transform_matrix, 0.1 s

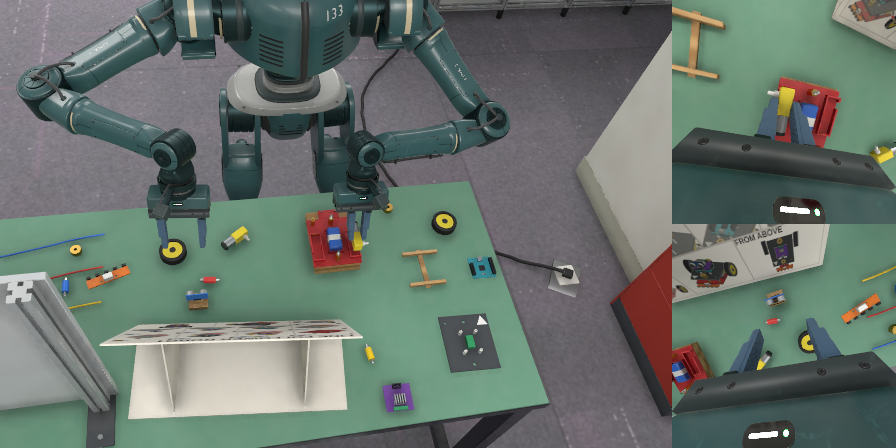R 445 -274 156, 32 -3 -95, -10 -100 0, 61. L 419 93 78, 38 -4 -92, 0 -100 4, 18. Base. Camera 1108 -184 1194, -53 17 -83, 17 98 9
right matrix: 0.943 -0.095 0.319 0.445 -0.090 -0.995 -0.033 -0.274 0.320 0.002 -0.947 0.156; gripper: 0.061
left matrix: 0.924 -0.002 0.382 0.419 0.013 -0.999 -0.038 0.093 0.382 0.040 -0.923 0.078; gripper: 0.018
base: 0.000 0.000 0.000

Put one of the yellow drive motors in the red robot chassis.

right matrix: 0.943 -0.095 0.319 0.445 -0.090 -0.995 -0.033 -0.274 0.320 0.003 -0.947 0.156
left matrix: 0.937 0.000 0.349 0.420 0.050 -0.990 -0.133 0.092 0.346 0.142 -0.928 0.073; gripper: 0.000
